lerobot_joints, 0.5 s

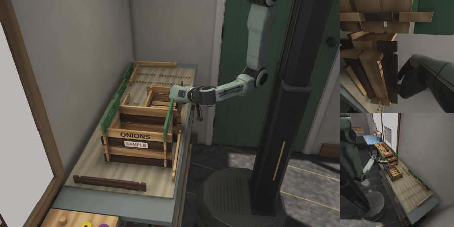R joints -48 -13 113 -70 -98 21, 408 32 151, 6 -83 -56, 99 -3 14, 0, tips 19 44 148, 22 67 150, 8 53 78, -13 45 71. Torso joints 787. Base. Camera 294 1272 948, 10 -81 -58, -99 -12 -1
{"j1.pos": -48.3, "j2.pos": -13.1, "j3.pos": 113.2, "j4.pos": -69.7, "j5.pos": -98.1, "j6.pos": 21.1, "grip.pos": 0, "thumb_x.pos": 19.1, "thumb_y.pos": 44.4, "thumb_z.pos": 147.8, "index_x.pos": 21.8, "index_y.pos": 67.2, "index_z.pos": 149.5, "middle_x.pos": 8.0, "middle_y.pos": 53.0, "middle_z.pos": 78.1, "ring_x.pos": -13.1, "ring_y.pos": 45.3, "ring_z.pos": 70.6, "t1.pos": 786.5, "forward.pos": 0.0, "left.pos": 0.0, "turn_left.pos": 0.0}

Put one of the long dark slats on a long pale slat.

{"j1.pos": -48.3, "j2.pos": -13.2, "j3.pos": 112.1, "j4.pos": -69.5, "j5.pos": -97.7, "j6.pos": 22.3, "grip.pos": 0, "thumb_x.pos": 21.4, "thumb_y.pos": 59.3, "thumb_z.pos": 142.8, "index_x.pos": 24.3, "index_y.pos": 52.9, "index_z.pos": 144.3, "middle_x.pos": 7.9, "middle_y.pos": 53.0, "middle_z.pos": 77.9, "ring_x.pos": -13.2, "ring_y.pos": 45.9, "ring_z.pos": 70.3, "t1.pos": 786.5, "forward.pos": 0.0, "left.pos": 0.0, "turn_left.pos": 0.0}
